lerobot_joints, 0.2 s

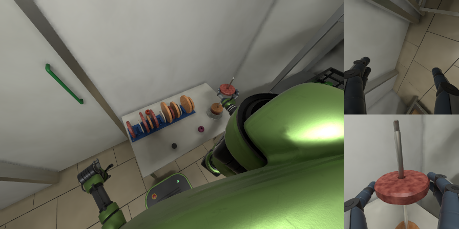R joints 69 4 94 88 -69 8, 447 -693 316, 77 -64 2, -64 -77 0, 106, tips 0 -61 146, 12 62 147, -12 62 147. L joints 16 -13 103 0 -91 0, 448 326 43, 60 18 -78, -75 -21 -63, 126, tips 0 75 145, 12 -74 147, -12 -74 147. Torso joints 647. Base. Head -29 56. Camera 95 -36 922, 49 -27 -83, -48 -88 0
{"right_j1.pos": 68.7, "right_j2.pos": 4.4, "right_j3.pos": 94.1, "right_j4.pos": 87.8, "right_j5.pos": -69.0, "right_j6.pos": 7.9, "right_grip.pos": 84, "right_thumb_x.pos": 0.0, "right_thumb_y.pos": -61.1, "right_thumb_z.pos": 145.8, "right_index_x.pos": 11.5, "right_index_y.pos": 61.9, "right_index_z.pos": 146.9, "right_middle_x.pos": -11.5, "right_middle_y.pos": 62.4, "right_middle_z.pos": 147.2, "left_j1.pos": 15.8, "left_j2.pos": -12.8, "left_j3.pos": 103.4, "left_j4.pos": -0.3, "left_j5.pos": -91.5, "left_j6.pos": 0.2, "left_grip.pos": 100, "left_thumb_x.pos": 0.0, "left_thumb_y.pos": 75.2, "left_thumb_z.pos": 145.4, "left_index_x.pos": 11.5, "left_index_y.pos": -74.1, "left_index_z.pos": 146.5, "left_middle_x.pos": -11.5, "left_middle_y.pos": -74.1, "left_middle_z.pos": 146.5, "t1.pos": 647.3, "forward.pos": 0.0, "left.pos": 0.0, "turn_left.pos": 0.0, "pan.pos": -28.6, "tilt.pos": 55.6}

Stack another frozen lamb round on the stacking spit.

{"right_j1.pos": 68.7, "right_j2.pos": 5.3, "right_j3.pos": 80.8, "right_j4.pos": 92.5, "right_j5.pos": -68.9, "right_j6.pos": -5.3, "right_grip.pos": 73, "right_thumb_x.pos": 0.0, "right_thumb_y.pos": -42.8, "right_thumb_z.pos": 147.4, "right_index_x.pos": 11.5, "right_index_y.pos": 45.5, "right_index_z.pos": 148.8, "right_middle_x.pos": -11.5, "right_middle_y.pos": 47.8, "right_middle_z.pos": 149.2, "left_j1.pos": 15.8, "left_j2.pos": -12.8, "left_j3.pos": 103.4, "left_j4.pos": -0.3, "left_j5.pos": -91.4, "left_j6.pos": 0.2, "left_grip.pos": 100, "left_thumb_x.pos": 0.0, "left_thumb_y.pos": 75.2, "left_thumb_z.pos": 145.4, "left_index_x.pos": 11.5, "left_index_y.pos": -74.1, "left_index_z.pos": 146.5, "left_middle_x.pos": -11.5, "left_middle_y.pos": -74.1, "left_middle_z.pos": 146.5, "t1.pos": 647.4, "forward.pos": 0.0, "left.pos": 0.0, "turn_left.pos": 0.0, "pan.pos": -28.5, "tilt.pos": 55.7}
